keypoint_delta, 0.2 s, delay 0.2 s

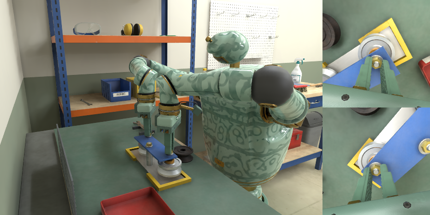R -52 329 867, 2 100 0, -15 0 -99, 16. L 26 330 716, 0 100 0, -32 0 -95, 16. Base. Camera 446, 0 26 97, 100 0 0

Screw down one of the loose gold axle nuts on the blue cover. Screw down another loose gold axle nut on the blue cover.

R501500499511499473486499528 L501500500492499530508499471 B500500500
